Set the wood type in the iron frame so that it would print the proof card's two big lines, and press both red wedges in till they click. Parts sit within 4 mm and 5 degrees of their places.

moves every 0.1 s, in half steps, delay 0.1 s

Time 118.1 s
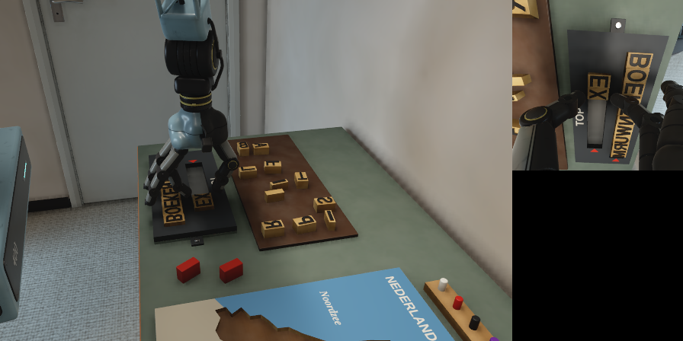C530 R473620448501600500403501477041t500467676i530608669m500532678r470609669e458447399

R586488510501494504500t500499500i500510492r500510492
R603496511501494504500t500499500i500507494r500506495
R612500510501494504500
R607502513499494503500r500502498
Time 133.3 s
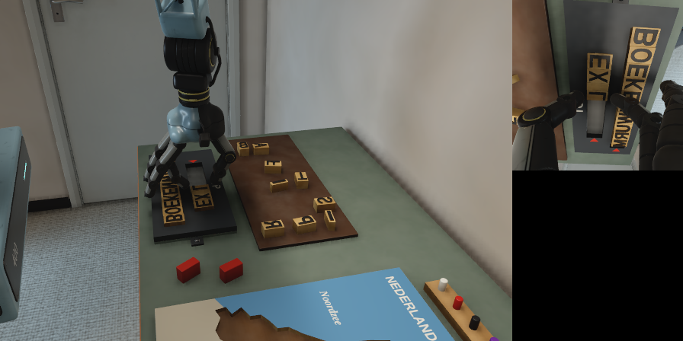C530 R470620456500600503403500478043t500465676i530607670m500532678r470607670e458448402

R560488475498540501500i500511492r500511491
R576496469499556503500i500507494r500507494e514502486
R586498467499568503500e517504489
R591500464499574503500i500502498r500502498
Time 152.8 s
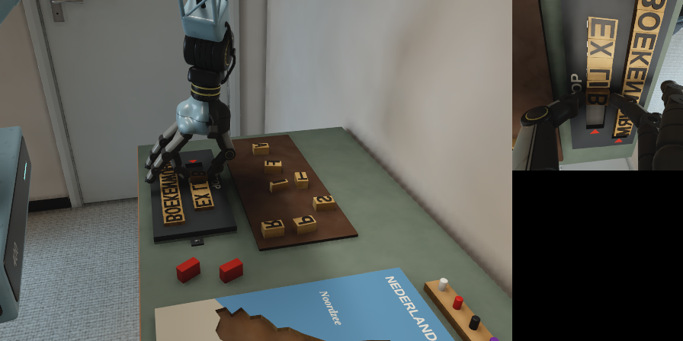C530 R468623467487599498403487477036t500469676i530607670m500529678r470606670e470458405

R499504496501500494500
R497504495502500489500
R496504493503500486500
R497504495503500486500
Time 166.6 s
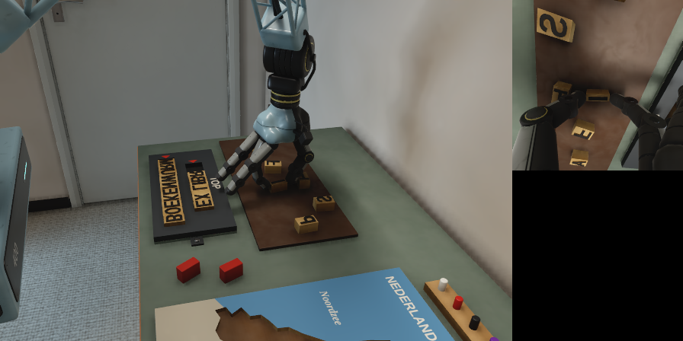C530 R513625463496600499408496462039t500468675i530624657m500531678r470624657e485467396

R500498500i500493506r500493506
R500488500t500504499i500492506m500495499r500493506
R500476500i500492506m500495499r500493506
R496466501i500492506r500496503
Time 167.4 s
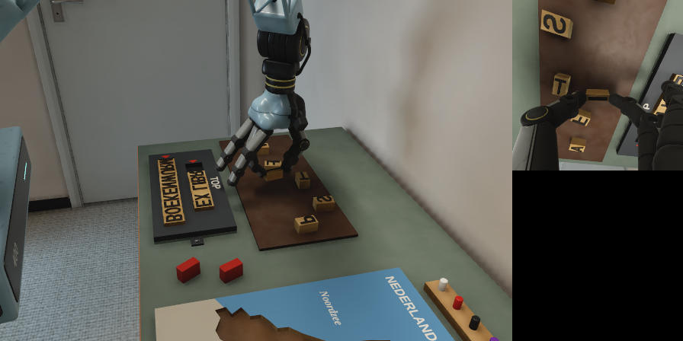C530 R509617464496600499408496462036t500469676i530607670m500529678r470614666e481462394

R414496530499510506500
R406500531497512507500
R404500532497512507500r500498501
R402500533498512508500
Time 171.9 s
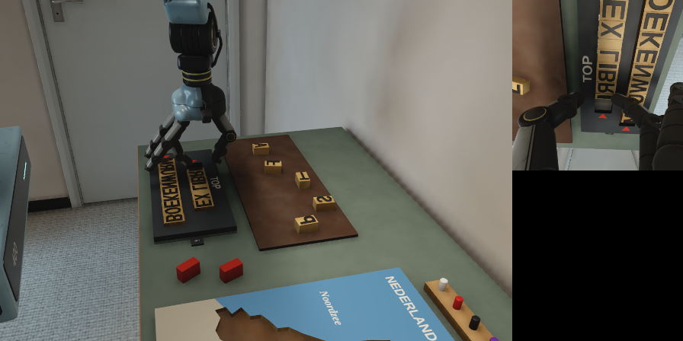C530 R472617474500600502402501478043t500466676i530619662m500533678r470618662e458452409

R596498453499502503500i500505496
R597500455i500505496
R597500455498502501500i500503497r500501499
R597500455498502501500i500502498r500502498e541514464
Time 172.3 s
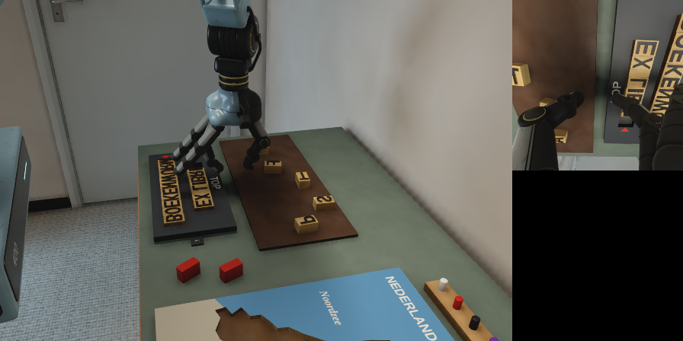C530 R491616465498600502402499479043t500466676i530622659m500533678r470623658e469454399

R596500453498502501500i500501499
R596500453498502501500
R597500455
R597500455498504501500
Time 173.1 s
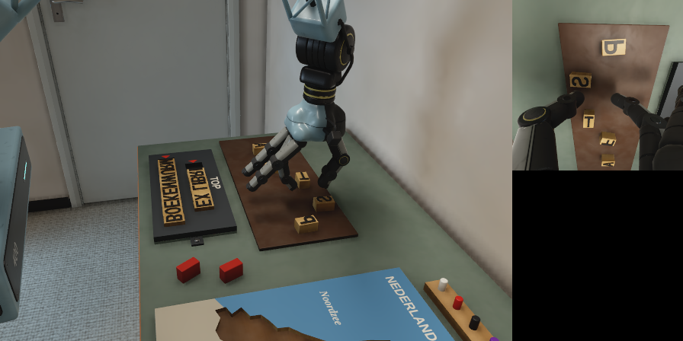C530 R530617447496600500402496482043t500466676i530624657m500533678r470623659e486463384

R526514488500500500500
R511508495
hold
hold
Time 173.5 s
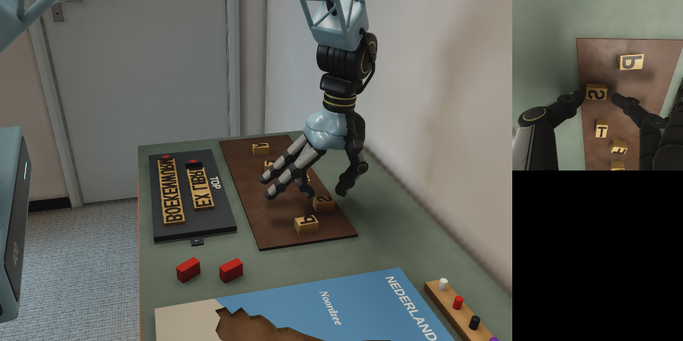C530 R537619444496600500402496482043t500466676i530624657m500533678r470622659e490466382

R499502506500502500500
R501504509500506500500
R500508507
R499512503
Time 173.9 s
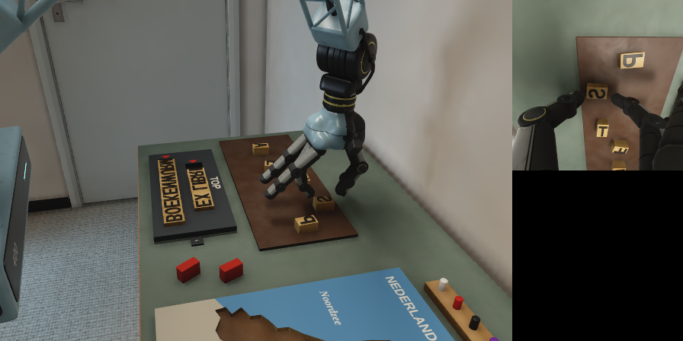C530 R537619445496600500401496484043t500466676i530624657m500533678r470622659e490466383

R499516498
R500520500
R500520500
R500516500
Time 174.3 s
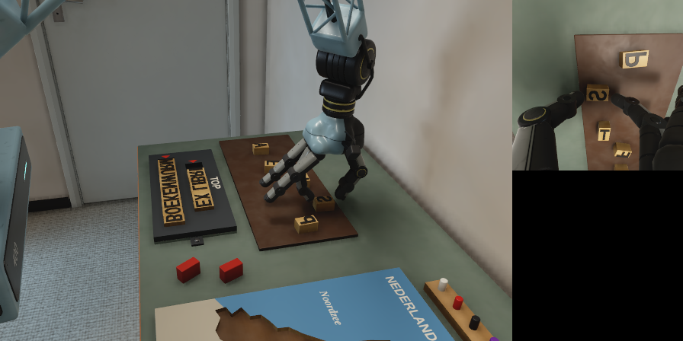C530 R537622446496600500401496484043t500466676i530624657m500533678r470622659e491468384

R500510500
hold
hold
hold
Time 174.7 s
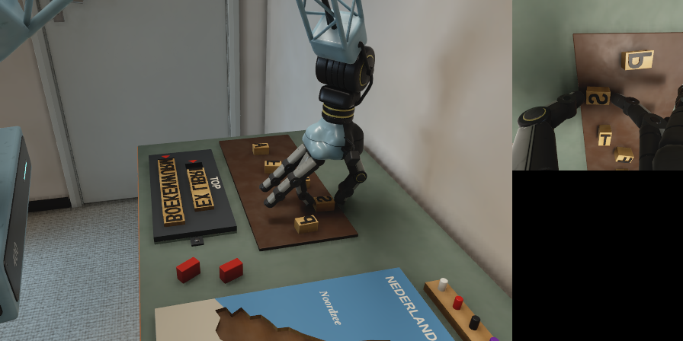C530 R537625446496600500401496484043t500466676i530624657m500533678r470622659e492470384

Rt500503500m500496500r500502498
Rt500504500m500495500
hold
Ri500499501m500496499r500502498
Rt500503499i500494505m500494498r500499501
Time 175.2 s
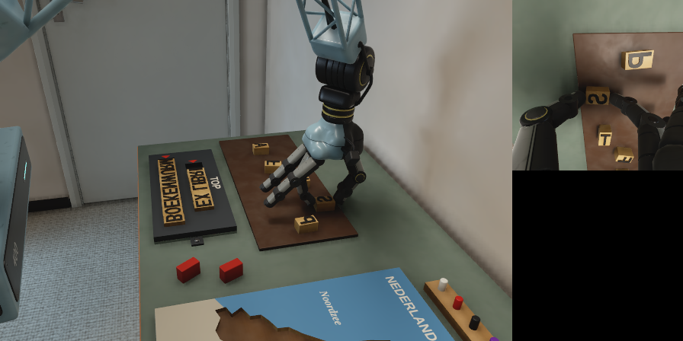C530 R537625446496600500401496484037t500468676i530624657m500529678r470621660e492470384

Ri500493506r500496503
R500492500t500504499i500492506m500494498r500496503
R500478500i500492506m500494499r500496503
R496466501i500492506r500494504
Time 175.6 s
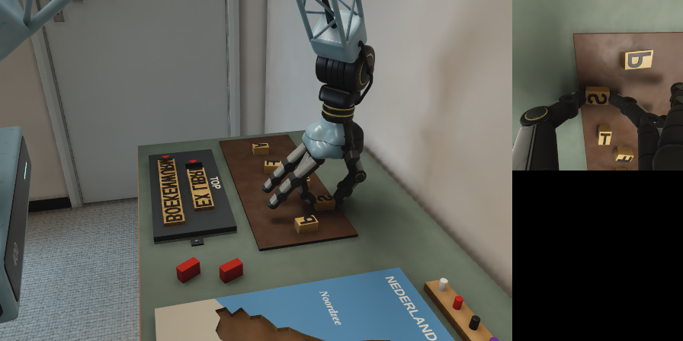C530 R537624446496600500401496484036t500469675i530616664m500528678r470617664e492469384

R489462505i500492505m500495499r500494504
R473470513i500495503r500494504
R450480526i500497502r500494504
R428490540498498501500i500498501r500495503
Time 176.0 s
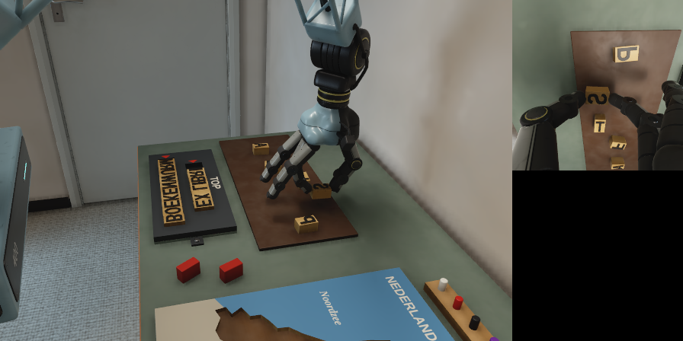C530 R533617447496600500401496485036t500469675i530608670m500528678r470610668e489465383

R412496548499496503500e466482539
R404500551499496506500
R400500552499498506500
R401500553499496506500
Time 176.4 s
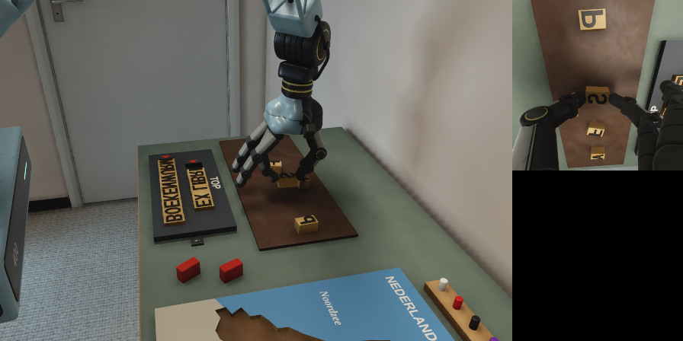C530 R515617457494600499402494483036t500469675i530606671m500528678r470606671e482461390

R401500553501496504500
R401500553499496506500
R402498551499496506500
R401500553499496506500
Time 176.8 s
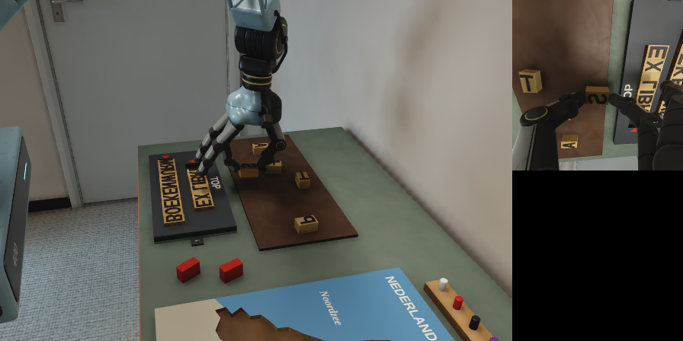C530 R494617468491600498402491480036t500469675i530606671m500528678r470606671e476459398

R400500552499498506500
R404500551501498504500
R413502546501498504500
R431506536e474502537
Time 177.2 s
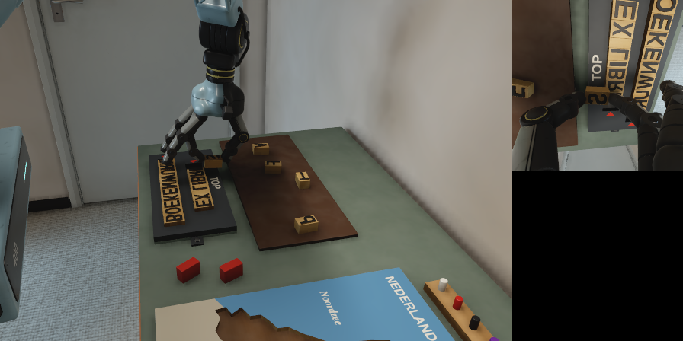C530 R474617478488599498403488478036t500469675i530606671m500528678r470606671e469459406

R450512526499498503500
R469512515
hold
hold
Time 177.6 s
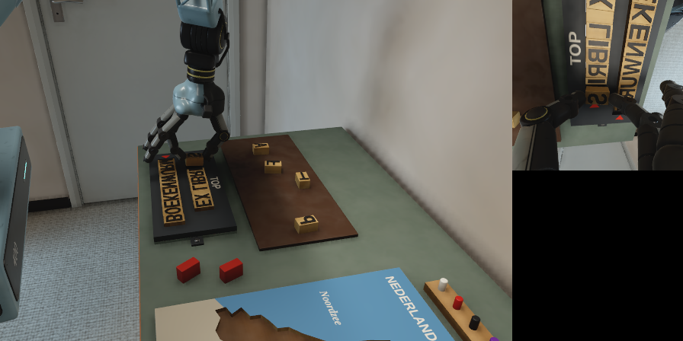C530 R464619483487599497404486477036t500469675i530606671m500528678r470606671e465460413

R500498500
hold
R500504500
R499514503501500497500
R499520503499500496500
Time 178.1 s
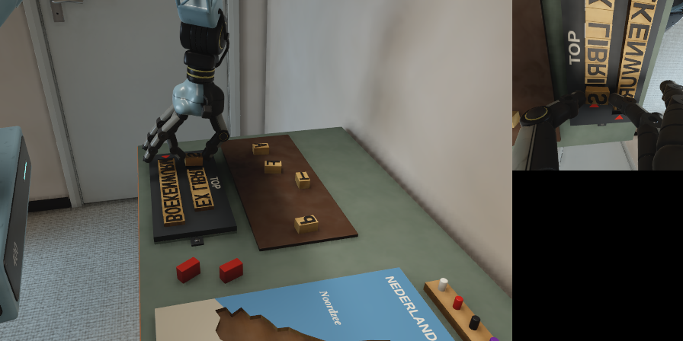C530 R464619483487599497404486477036t500469675i530606671m500528678r470606671e466460413

R497518502
R500510500
R506504498
R506502501
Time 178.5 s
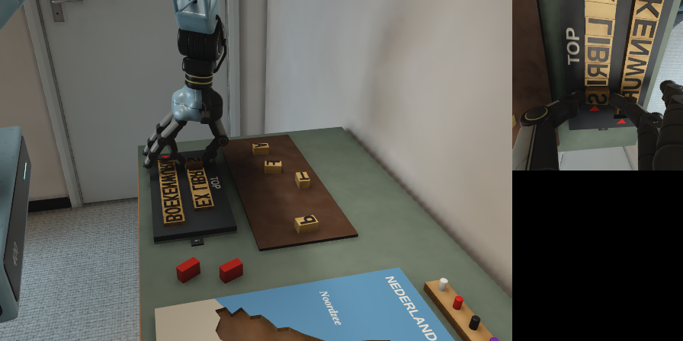C530 R464623484488599497403488477036t500469675i530606671m500528678r470606671e465462416

R503502501
R501502497501500497500
R499502496501500494500
R497502495502500492500
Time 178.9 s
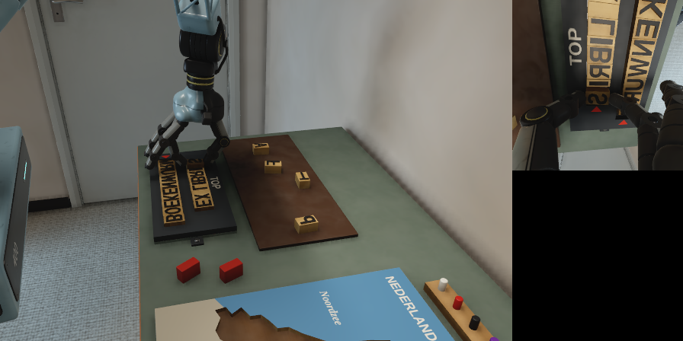C530 R464623483489599497403489477036t500469675i530606671m500528678r470606671e465462416

R496504493502500489500
R497506495503500486500
R495506496503500486500
R496504498501500490500
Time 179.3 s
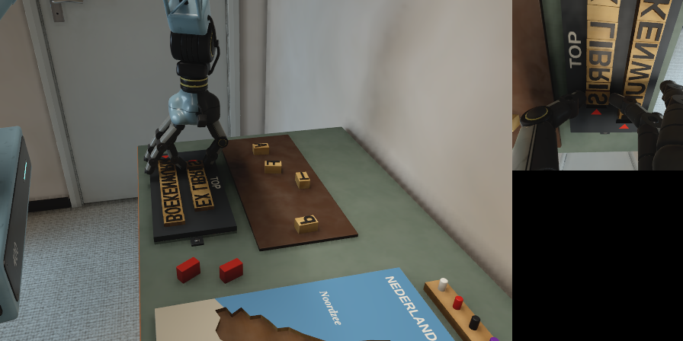C530 R464624483495600499403495477036t500469675i530606671m500529678r470606671e459459418

hold
hold
hold
Rt500502500m500497500
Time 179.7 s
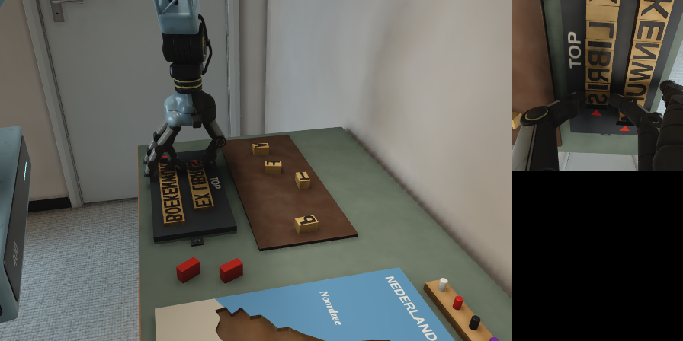C530 R464624482500600499403500477036t500469675i530606671m500528678r470606671e455458420

Rt500501500m500499500
Rt500499500m500501500
Rm500501500
Rt500499500m500502500
Rt500498500
Rm500502500
Rt500498500m500502500
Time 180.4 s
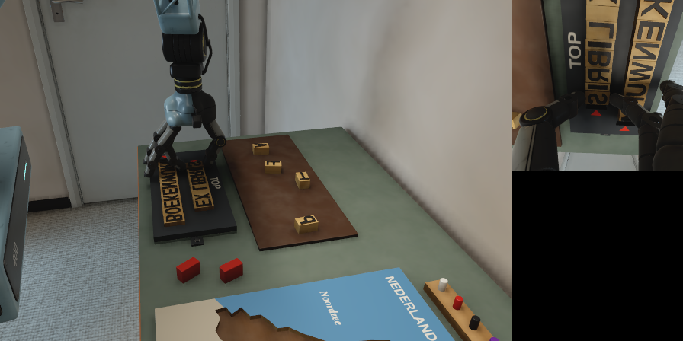C530 R464624482500600499403500477038t500468676i530606671m500530678r470606671e455458420

R500494500t500498500
R500480500
R501468490t500499500i500503498m500502500r500503498
R502464474502498499500i500511493r500511493
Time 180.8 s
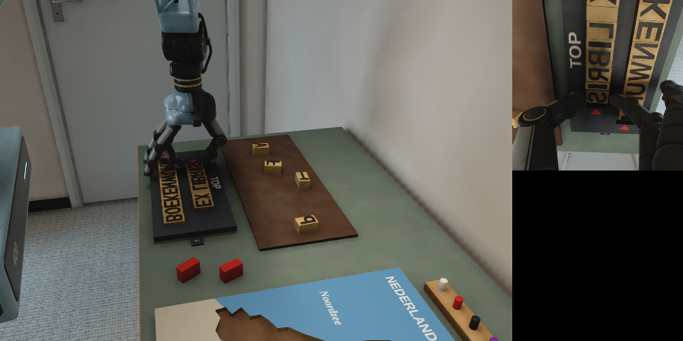C530 R464623482500600499403500477041t500466675i530606671m500531678r470606671e455457419

R506470451500494500500i500513491r500514490
R506482426501488502500i500512491r500512491
R509494405499484503500i500509493r500508493
R508498392499480503500i500506495r500505496
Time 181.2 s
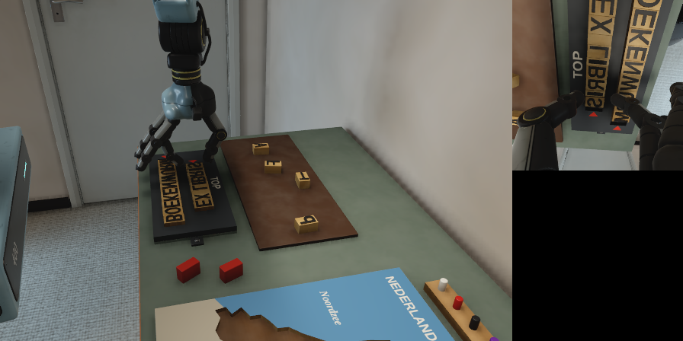C530 R465617473501600500404501473043t500466675i530618662m500532678r470619662e454451411

R509500386499478503500r500503497
R509500384499476503500
R508500385498476501500i500501499r500501499
R508500385498476501500e502478438
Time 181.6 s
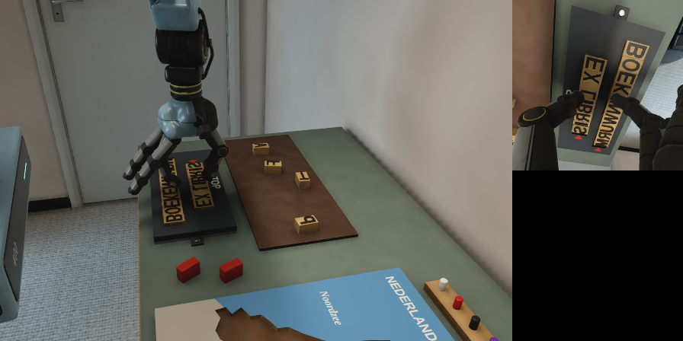C530 R467617450499600500409499458043t500466675i530624658m500532678r470623658e457445397

R508500385497476502500e504480437
R509500384497476502500e507482435
R509500386497476502500e507484435
R507500387499476503500e506486436
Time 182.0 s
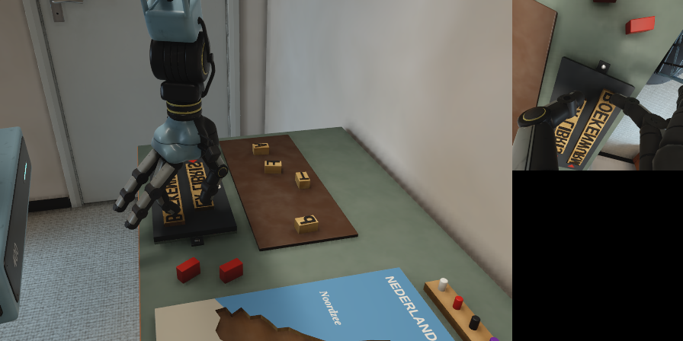C530 R469617426499600499418498443043t500466675i530624657m500532678r470625657e458441384

R508500392499480503500e504488440
R509502401498484501500e504490447
R507504428496490501500e505496463
R503504465e503500483
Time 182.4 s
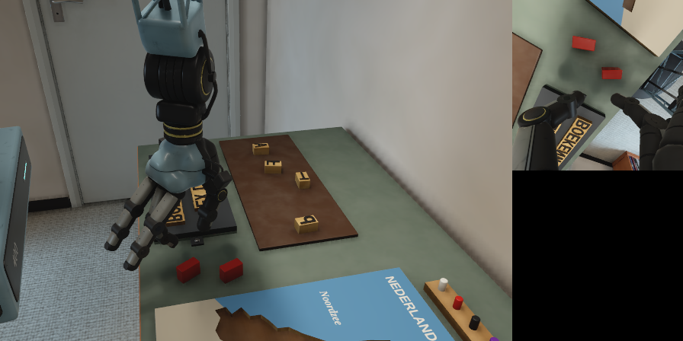C530 R471617407497600499426497432043t500466675i530624657m500532678r470625657e459438371

R502502492498500501500e502500499
Re501500504
hold
hold
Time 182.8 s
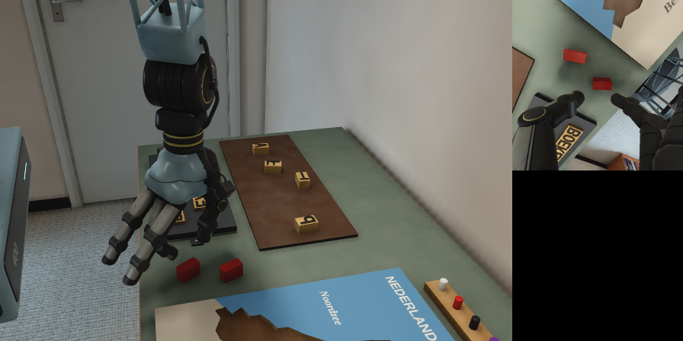C530 R471618400497600498429496430043t500466675i530624657m500532678r470625657e460438369

hold
hold
Re504498509
hold
Re512494518
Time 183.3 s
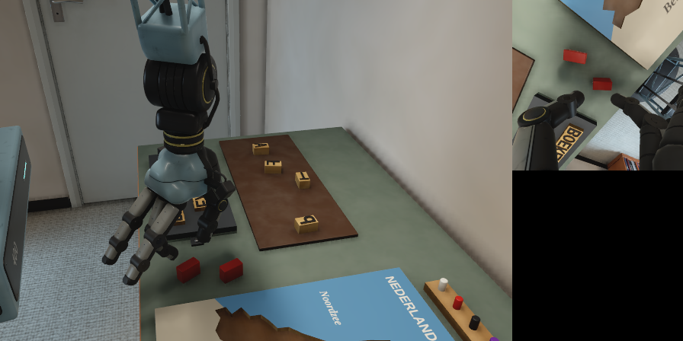C530 R471618400497600497428496430043t500466675i530624657m500532678r470625657e460438370

Re514494524
Re514492529
Re514492532
R500500500e514492536
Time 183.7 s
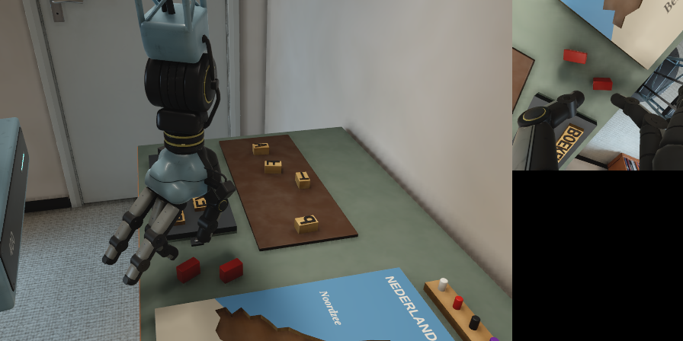C530 R471618400497600497428496430043t500466675i530624657m500532678r470625657e463437374

Re513490542
Re511492546
Re511492550
Re510492556
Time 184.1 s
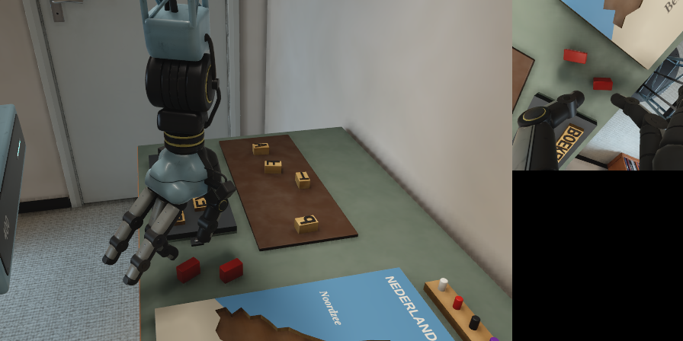C530 R471618400497600497428496430043t500466675i530624657m500532678r470625657e466435381

Re508492559
Re505494562
Re503496563
Re503496563
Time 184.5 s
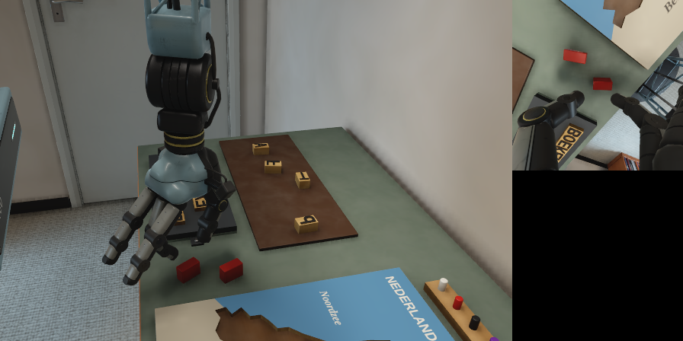C530 R471618400497600497429496430043t500466675i530624657m500532678r470625657e468434392

Re502498561
Re501500559
Re500500555
Re500502550
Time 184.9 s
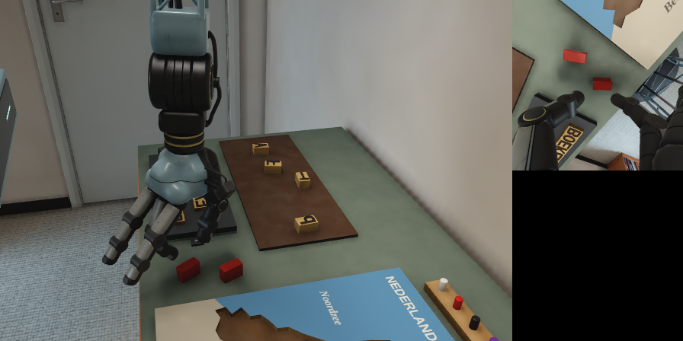C530 R471618400497600497429496430043t500466675i530624657m500532678r470625657e469433404

Re501502545
R500498500e500502540
Re502502535
Re501502531
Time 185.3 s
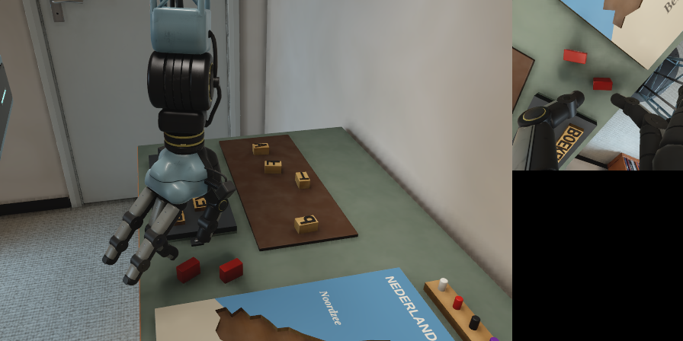C530 R471618400497600497429496430043t500466675i530624657m500532678r470625657e470434413

Re502502525
hold
Re501500516
R500498500
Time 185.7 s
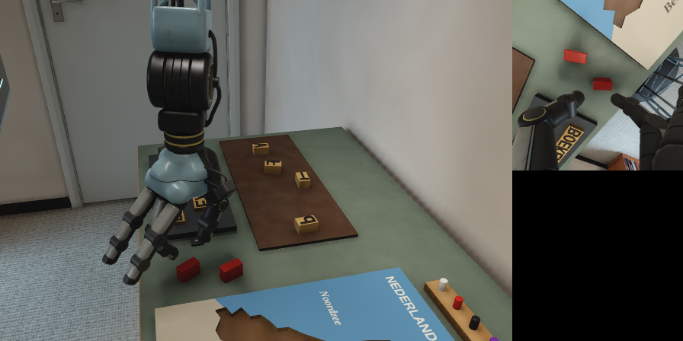C530 R471618400497600497428496430043t500466675i530624657m500532678r470625657e470434418

hold
hold
hold
hold
R499506484
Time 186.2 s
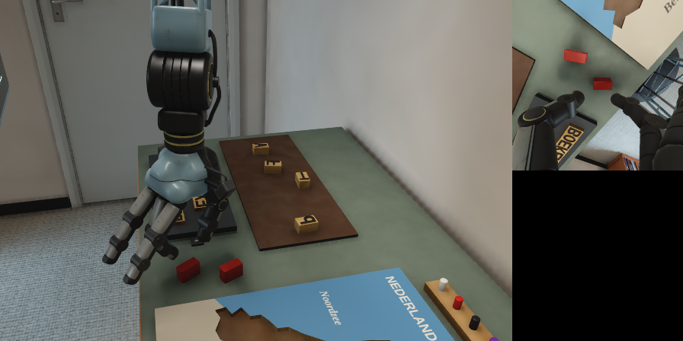C530 R471618400497600497429496430043t500466675i530624657m500532678r470625657e470434419

R497514473501498497500
R496512476
hold
hold
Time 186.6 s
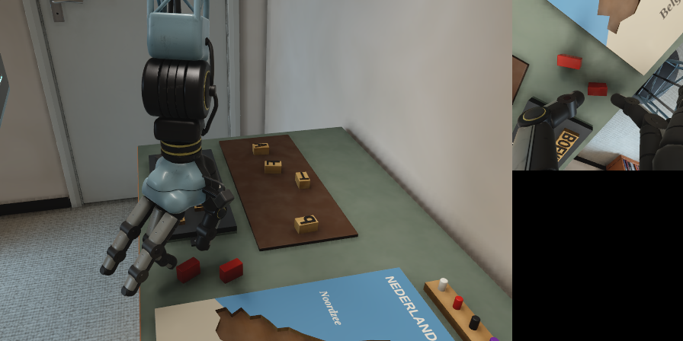C530 R471620396498600498429497429043t500466675i530624657m500532678r470625657e469438424

hold
R499508503498502501500
R498514501499502503500
R500520500
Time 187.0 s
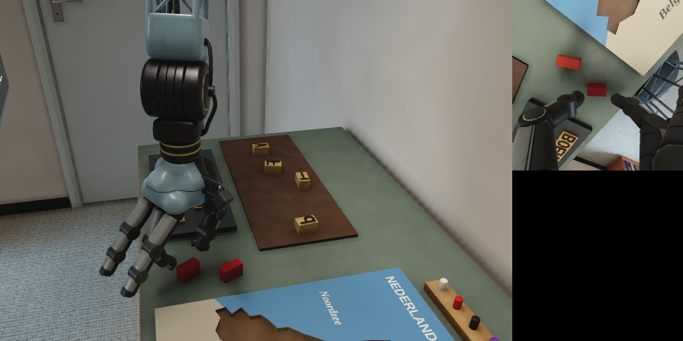C530 R471620396498600497429497430043t500466675i530624657m500532678r470625657e470439424

R502522499
R500522500
R500520500
R500512500
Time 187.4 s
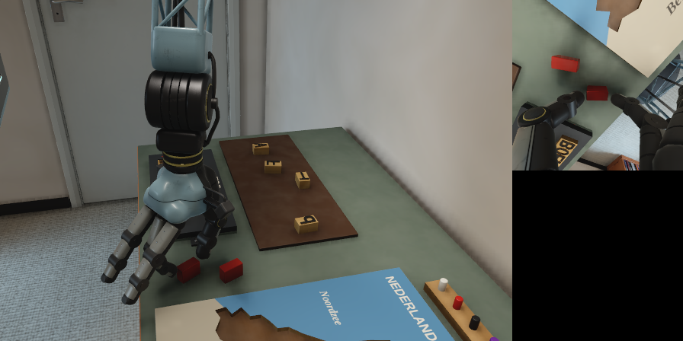C530 R471625396497600497429496430043t500466675i530624657m500532678r470625657e472444427

hold
hold
hold
Rt500503500m500498500
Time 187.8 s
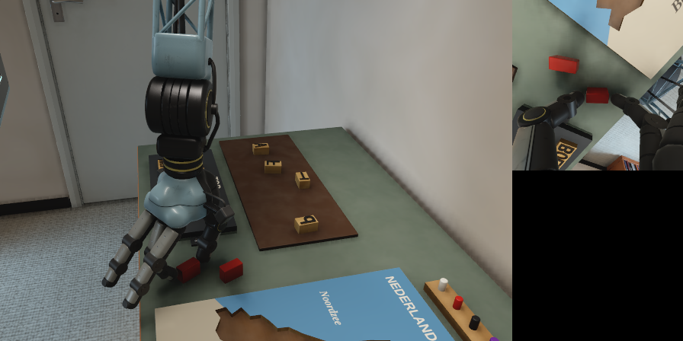C530 R471626396497600497429496430043t500466675i530624657m500532678r470625657e472446428

Rt500504500m500496500
hold
Rt500504500m500496500
Rt500501500i500499501m500498500r500499501
Rt500503499i500494505m500495499r500494505
R500492500i500493506r500493506
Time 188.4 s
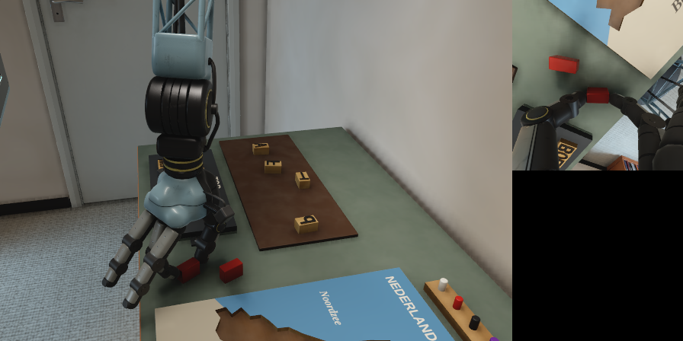C530 R471626396497600497429496430035t500470676i530624657m500529678r470624657e472446428

R500478500t500503500i500492506m500495499r500492506
R500464500t500503500i500492506r500492506
R498456501i500492506m500495499r500492506
R497460517t500504499i500493505r500493505
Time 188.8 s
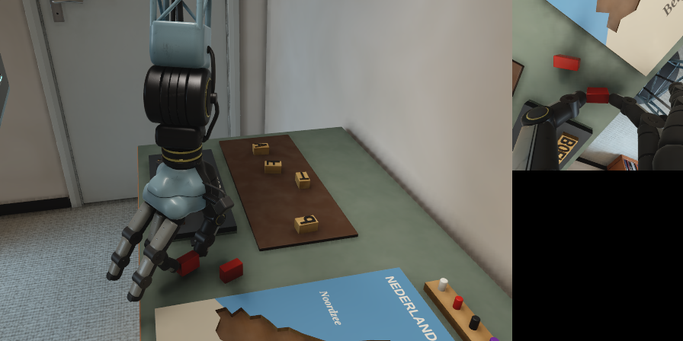C530 R471621396497600497429496430034t500470676i530614665m500528678r470614665e471441425

R490472540500502500500i500493504r500493505
R484484566498506501500
R479494588498512501500
R477498599500516500500
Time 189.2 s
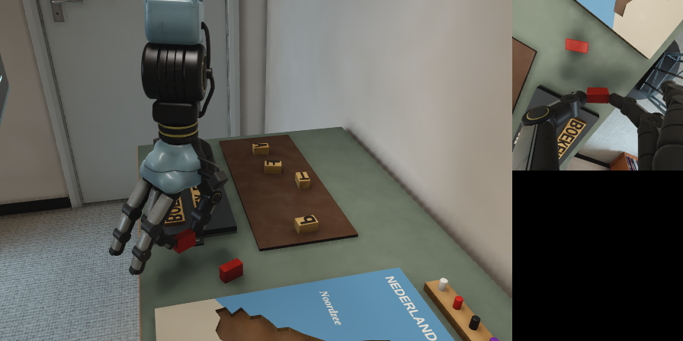C530 R468616406497600497427495432034t500470676i530606670m500528678r470607670e467432420

R474500606500518500500
R472498610502520499500
R473498611503520501500
R474500609501520502500e484506523
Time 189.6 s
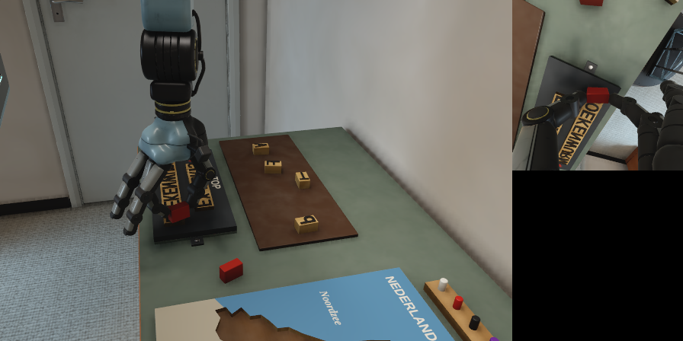C530 R463616428497600497418496443034t500470676i530606670m500528678r470606671e462431423

R474500609501520502500e481510529
R470500614500522500500e477512534
R470500614502520499500e476514533
R474500609502520499500e476516533
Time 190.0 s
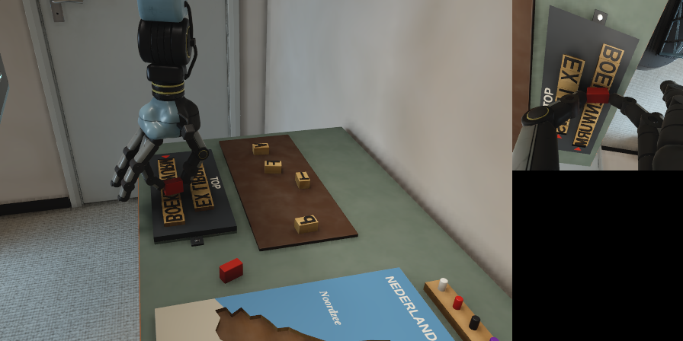C530 R456616451496600497410495456034t500470676i530606670m500528678r470606671e458433429

R474500609503520501500e473518535
R472500610503520501500e472520538
R472500607500520500500
R475500603500518500500
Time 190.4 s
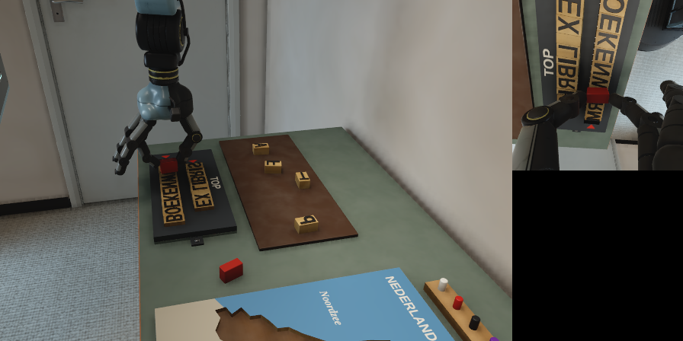C530 R450616473496600499405496469034t500470676i530606670m500528678r470606671e452436436

R476502595502512499500
R480506575503506501500
R486508555
R494510530502502499500
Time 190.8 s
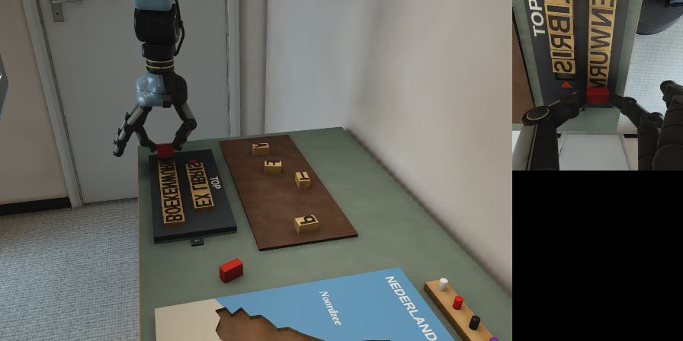C530 R446616491496600499403495477034t500470676i530606670m500528678r470606671e448441443

R497506514
hold
hold
hold
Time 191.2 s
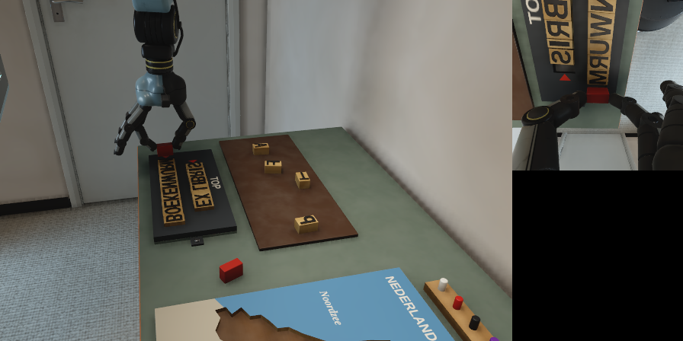C530 R445618494496600499403496477034t500470676i530606670m500528678r470606671e446444445

hold
R498510501497500499500
R499520503494500499500
R500520500
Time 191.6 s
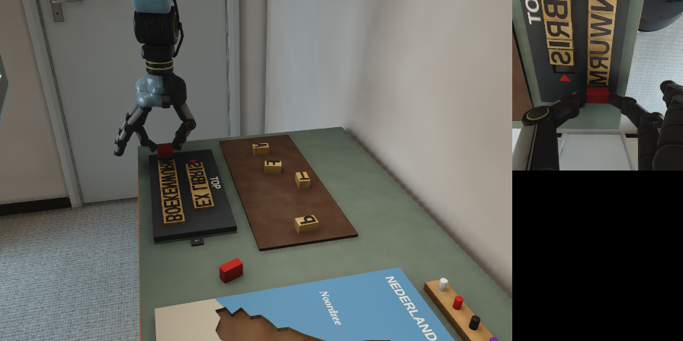C530 R445619494496600498403496477034t500470676i530606670m500528678r470606671e446444446

R502512496
R503508493500502500500
R501510497
R499516503
